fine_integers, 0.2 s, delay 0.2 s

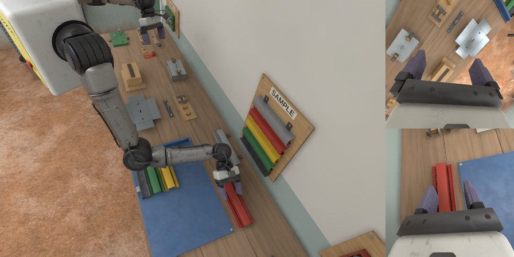R 246 -720 81, -32 -75 -58, -92 39 1, 56. L 455 31 341, -5 -39 -92, -98 -15 11, 94. Base. Camera -141 -842 920, 46 43 -77, 73 -68 5
24649,-72020,8084,12597,-18858,6377,5590,45474,3120,34094,21321,-17982,3068,9400,0,0,0

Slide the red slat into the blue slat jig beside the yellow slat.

26214,-75824,8036,12642,-18855,6418,5590,45486,3110,34090,21320,-17983,3056,9400,1,16,1
